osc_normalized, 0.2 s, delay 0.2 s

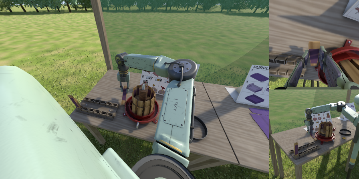R 571 430 855, -9 -7 -99, 56 -83 0, 29. Base. Camera 220 51 1351, 56 45 -69, 62 -78 0

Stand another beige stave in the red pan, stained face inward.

[-0.128, 0.086, 0.126, 0.137, -0.223, -0.038, 0.67, 0.000, 0.000, 0.000]
